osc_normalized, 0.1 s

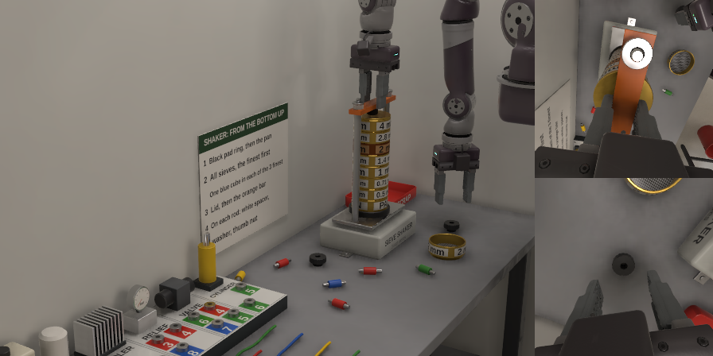R 316 -141 83, 0 0 -100, 75 66 0, 56. L 454 11 323, 1 0 -100, -100 2 -1, 27. Base. Camera -358 1722 776, 51 -80 -32, -85 -53 -1

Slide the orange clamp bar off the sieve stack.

[0.000, 0.000, 0.000, 0.000, 0.000, 0.000, -0.20, 0.000, 0.000, 0.019, 0.000, 0.000, 0.000, 0.59, 0.000, 0.000, 0.000]
